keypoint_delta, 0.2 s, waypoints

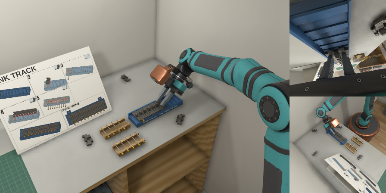R 68 776 903, -58 70 -41, 58 0 -81, 22. Camera 824, 0 64 77, 100 0 0

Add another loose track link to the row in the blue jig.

R499476499504506507502506506
